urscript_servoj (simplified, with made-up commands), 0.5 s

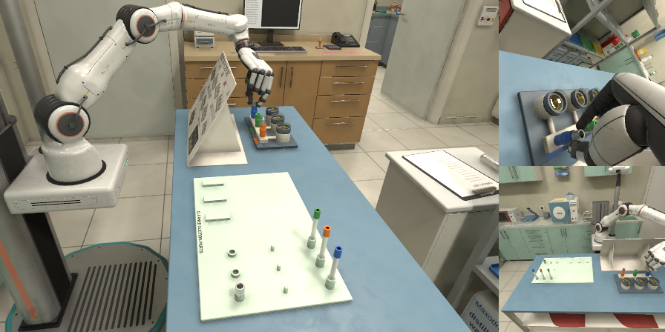R joints -36 43 58 -77 111 48, 670 259 100, -17 -21 -96, 65 -76 5, 9, tips 20 46 176, 22 88 178, 10 64 90, -15 60 80, -31 59 73. Torso joints 450. Base. Camera 440 -939 541, 15 84 -52, 99 -16 4
servoj([-0.6284, 0.7517, 1.0109, -1.3447, 1.9380, 0.8385])
rq_move(239)
set_thumb([0.020, 0.046, 0.176])
set_index([0.022, 0.088, 0.178])
set_middle([0.010, 0.064, 0.090])
set_ring([-0.015, 0.060, 0.080])
set_little([-0.031, 0.059, 0.073])
set_torso([0.450])
set_base([0.000, 0.000, 0.0000])

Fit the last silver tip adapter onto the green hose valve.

servoj([-0.6282, 0.7462, 0.9961, -1.3564, 1.9598, 0.8138])
rq_move(230)
set_thumb([0.021, 0.042, 0.176])
set_index([0.021, 0.090, 0.178])
set_middle([0.009, 0.062, 0.102])
set_ring([-0.014, 0.058, 0.092])
set_little([-0.030, 0.056, 0.082])
set_base([0.000, 0.000, -0.0002])
